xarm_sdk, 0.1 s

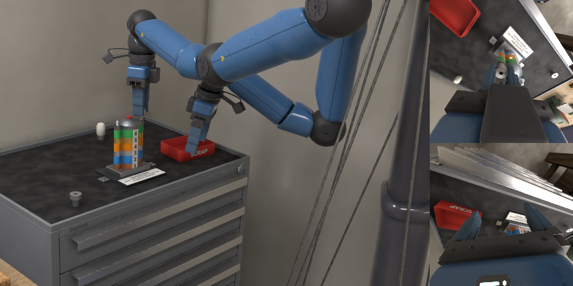R 414 -199 98, 19 1 -98, 0 100 1, 94. L 568 -192 171, 0 0 -100, -1 100 0, 26. Base. Camera 46 1407 705, 18 -92 -35, -97 -22 6
right.set_servo_cartesian([414.3, -199.3, 97.7, 179.4, 11.0, 180.0])
right.set_gripper_position(850)
left.set_servo_cartesian([567.6, -191.8, 171.3, 179.9, 0.0, -179.6])
left.set_gripper_position(234)
base.move(0.0, 0.0, 0.0)

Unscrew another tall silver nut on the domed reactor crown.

right.set_servo_cartesian([414.1, -199.4, 97.8, 179.4, 11.1, 180.0])
left.set_servo_cartesian([567.6, -192.9, 171.8, 179.9, 0.0, -150.3])
left.set_gripper_position(145)
base.move(-0.2, -0.1, 0.0)
